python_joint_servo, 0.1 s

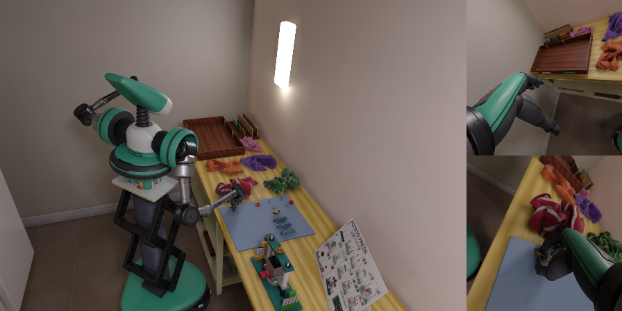R joints -30 16 25 114 55 -67 -54, 289 -346 844, 0 0 -100, 84 54 0, 32, tips 15 24 124, 21 71 125, 4 70 125, -13 71 121, -28 73 109. L joints 30 80 0 129 78 -89 38, 394 314 1250, 0 0 -100, -100 0 0, 96, tips 15 12 123, 21 -106 124, 4 -106 125, -13 -107 122, -28 -104 102. Torso joints 389. Base. Camera -960 -1010 2044, 75 41 -52, 50 -86 4
right.servo_j([-0.517, 0.285, 0.445, 1.987, 0.958, -1.170, -0.940])
right.gripper.move(0.032)
right.move_thumb(0.015, 0.024, 0.124)
right.move_index(0.021, 0.071, 0.125)
right.move_middle(0.004, 0.070, 0.125)
right.move_ring(-0.013, 0.071, 0.121)
right.move_little(-0.028, 0.073, 0.109)
left.servo_j([0.525, 1.405, -0.005, 2.247, 1.354, -1.561, 0.667])
left.gripper.move(0.096)
left.move_thumb(0.015, 0.012, 0.123)
left.move_index(0.021, -0.106, 0.124)
left.move_middle(0.004, -0.106, 0.125)
left.move_ring(-0.013, -0.107, 0.122)
left.move_little(-0.028, -0.104, 0.102)
torso.move(0.389)
base.move(0.000, 0.000, 0.000)

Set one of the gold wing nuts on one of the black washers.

right.servo_j([-0.517, 0.285, 0.445, 1.988, 0.957, -1.170, -0.940])
right.gripper.move(0.026)
right.move_thumb(0.015, 0.027, 0.124)
right.move_index(0.021, 0.067, 0.125)
right.move_middle(0.004, 0.065, 0.125)
right.move_ring(-0.013, 0.066, 0.121)
right.move_little(-0.028, 0.068, 0.109)
